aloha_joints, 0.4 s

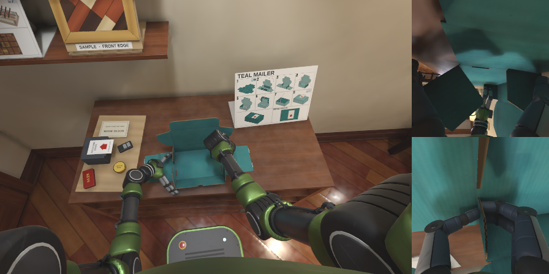R joints -18 8 71 -33 -82 -66, 514 -127 15, 14 15 -98, -6 99 14, 0, tips 0 -7 128, 12 8 129, -12 7 129. L joints 5 -8 77 60 -39 155, 450 102 13, 3 -67 -74, 100 5 0, 126, tips 0 103 127, 12 -101 129, -12 -102 129. Torso joints 711. Base. Camera 97 -7 960, 49 -6 -87, -11 -99 0
[0.092, -0.137, 1.344, 1.044, -0.672, 2.702, 1.00, 0.000, 0.103, 0.127, 0.012, -0.101, 0.129, -0.012, -0.102, 0.129, -0.318, 0.140, 1.236, -0.580, -1.430, -1.145, 0.00, 0.000, -0.007, 0.128, 0.012, 0.008, 0.129, -0.012, 0.007, 0.129, 0.711, 0.000, 0.000, 0.000]

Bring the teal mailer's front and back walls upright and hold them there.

[0.082, -0.058, 1.263, 1.043, -0.661, 2.707, 1.00, 0.000, 0.103, 0.127, 0.012, -0.102, 0.129, -0.012, -0.102, 0.129, -0.317, 0.148, 1.209, -0.579, -1.419, -1.142, 0.00, 0.000, 0.002, 0.124, 0.012, -0.009, 0.115, -0.012, -0.005, 0.123, 0.711, 0.000, 0.000, 0.000]
